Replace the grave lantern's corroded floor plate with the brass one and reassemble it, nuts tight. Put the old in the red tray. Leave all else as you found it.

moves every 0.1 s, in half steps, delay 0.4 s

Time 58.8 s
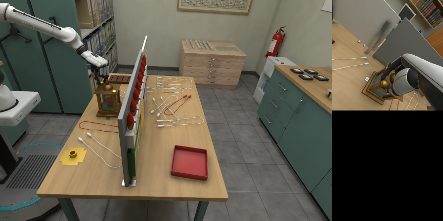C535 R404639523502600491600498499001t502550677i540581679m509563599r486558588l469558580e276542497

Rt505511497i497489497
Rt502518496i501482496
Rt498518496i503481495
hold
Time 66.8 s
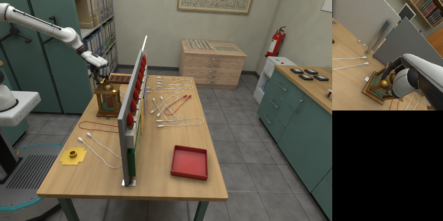C535 R404639523502600491600498499008t507545677i535587678m509563599r486558588l469558580e276542497

Rt498518496i503482495
hold
Rt497518495i504482494
Rt498519495i505482494
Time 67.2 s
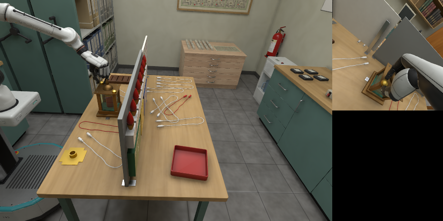C535 R404639523502600491600498499010t521543676i522587678m509563599r486558588l469558580e276542497

Rt497520496i505481494
Rt498521496i504481494
Rt500522496i503480494
Rt502522496
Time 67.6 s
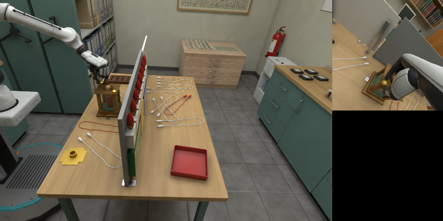C535 R404639523502600491600498499009t518545677i524586678m509563599r486558588l469558580e276542497

Ri499481494
Rt497502500i503499500
Rt496499500i505502500
Rt496498500
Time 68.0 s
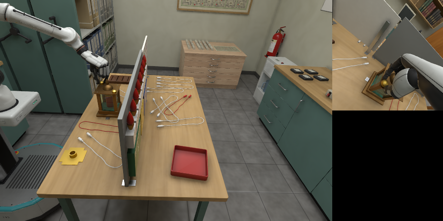C535 R404639523502600491600498499003t509548677i533582678m509563599r486558588l469558580e276542497

Rt501495500i499506500
Rt509492500i491508500
Rt516491500i485509500
Rt516493500i485506500
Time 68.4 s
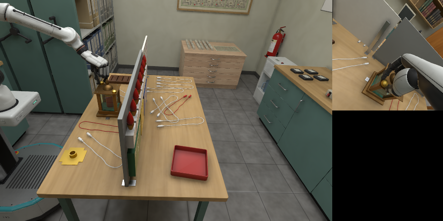C535 R404639523502600491600498499000t503550677i539580678m509563599r486558588l469558580e276542497

Rt510501499i491498499
Rt505511498i497489498
Rt502518496i501482496
Rt498518496i502482496
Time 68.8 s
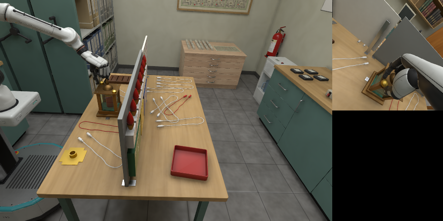C535 R404639523502600491600498499011t511543677i531588678m509563599r486558588l469558580e276542497

Ri503482495
Rt497518496i504482495
Rt498519495i505482494
Rt498520495i506482494
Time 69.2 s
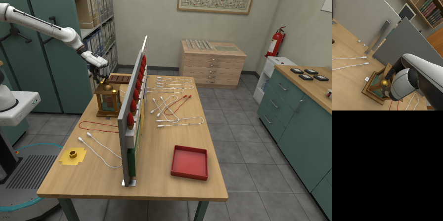C535 R404639523502600491600498499009t521544676i522587678m509563599r486558588l469558580e276542497

Rt499521496i505481494
Rt499522496i503481494
Rt501522496i501481494
Ri499481494
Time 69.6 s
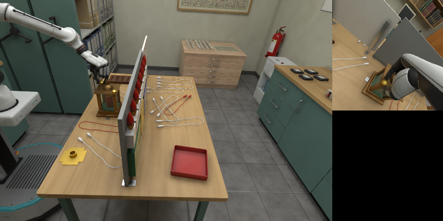C535 R404639523502600491600498499008t516545677i525586679m509563599r486558588l469558580e276542497

Rt507516498i498485496
Rt505509499i499492497
Rt499501500i503500499
Rt496498500i505503500
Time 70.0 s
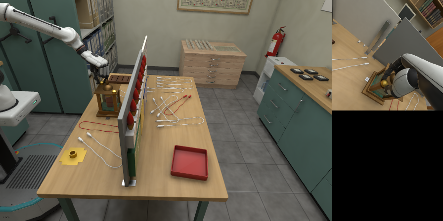C535 R404639523502600491600498499002t508549677i534582678m509563599r486558588l469558580e276542497

Rt499495500i501505501
Rt506492500i494508501
Rt514491500i486509500
Rt516493500i484507500
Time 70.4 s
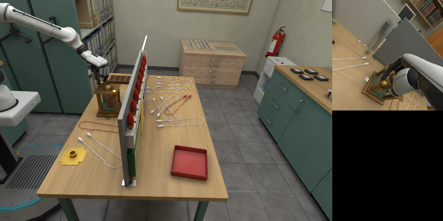C535 R404639523502600491600498499000t505551677i538579678m509563599r486558588l469558580e276542497

Rt498501500i501499500
Rt503500500i497502500m500499505r500500503l500499502
Rt505500500i496502500m500499507r500498504l500500502
Ri492503499r500499504l500500502
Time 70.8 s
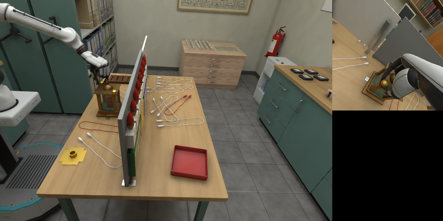C535 R404639523502600491600498499010t510544677i533587679m509563599r486558588l469558580e276542497

Rt504508500i497496500m500500502r500500503l501498503
Rt501507500i499494500l501498503
Rt500502500
Rt500504499
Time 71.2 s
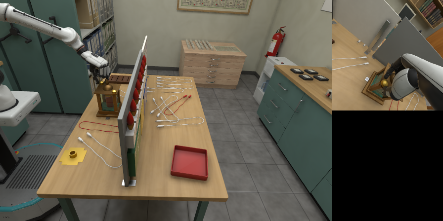C535 R404639523502600491600498499013t517542677i525591679m509562603r486558591l469557581e276542497

Rt501509498i501494498m500500499r500500499l500500499
Rt501513497i501491497m500500496r500500496l501500496
Rt501515496i501489497m500499495
Rm500500495r500500496l501501496
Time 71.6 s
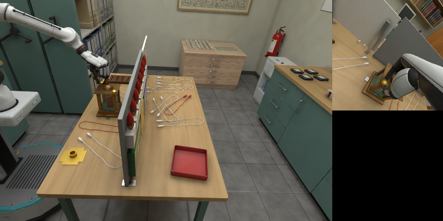C535 R404639523502600491600498500011t521543678i522588679m509562605r486557594l470556585e276542497

Rm500500495r499500496l501501496
Rm500500496r499500496
Rm500500496r500501496l500501497
Rm500500496r500501496l500501497
hold
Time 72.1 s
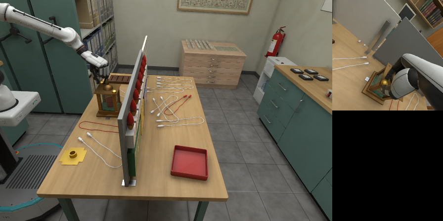C535 R404639523501600491600498500008t521545677i522587679m509562601r486557590l470556580e276542497

Rm500500496r500501496l500501497
Rm500500496l500501497
hold
Rm500501497r499502498l500501499
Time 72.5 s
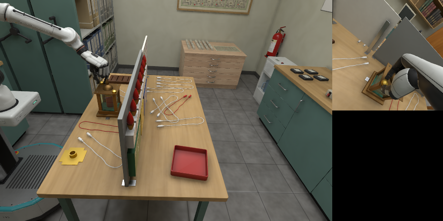C535 R404639523502600491600498500009t521545677i522587679m509562596r486558585l470558576e276542497

hold
hold
hold
Rt501509498i501491498m500500501r500500501l500500501
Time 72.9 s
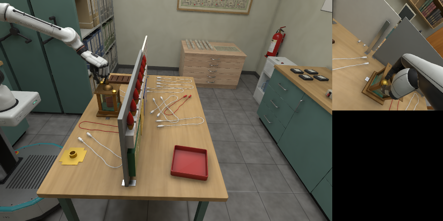C535 R404639523502600491600498500009t521545677i522587679m509562591r486559581l469559573e276542497

Rt500499500i500501500m500500503r500499502l500499502
Rt500495500i500505500m500499504r500499503l501499503
Rm500500504r500499503l501499503
Rm500500504r500500503
Rr500500503l501500502
Rm500500502
Rt500503500i500496500m500500502r500499502l500500502
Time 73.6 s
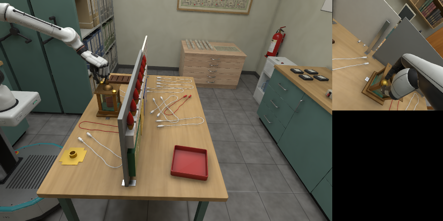C535 R404639523502600491600498500013t521542678i522589679m509563592r486559582l469559574e276542497

Rt501509499i501490499
Rt501515497i501485497m500500502r500500501
Rt498514497i502486497r500500501
hold
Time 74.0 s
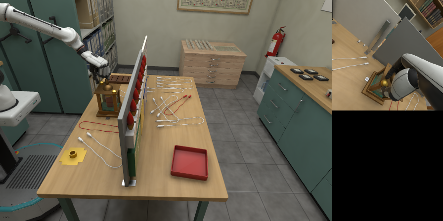C535 R404639523502600491600498500017t521540677i522593679m509563596r486559586l469558577e276542497

Rt497513498i504488497r500500501l501499501
Rt496514497i505488496m499500501
Rt496515497i506487496
Rt495516497i505486496
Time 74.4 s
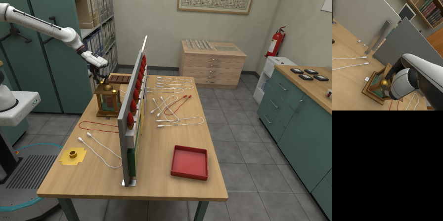C535 R404639523502600491600498500009t520544677i522587679m510563598r486558587l469558578e276542497

Rt497517497i504486496
Rt499517498i503485497
Rt501517498
Rt496505500i503497500r500500501
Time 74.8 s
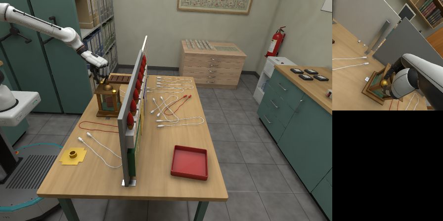C535 R404639523502600491600498499008t515545678i528586679m509563599r486558588l469557579e276542497

Rt496502500i504501500
Rt495500500i505502500
Rt499497500i502504500
Rt506493500i495507500
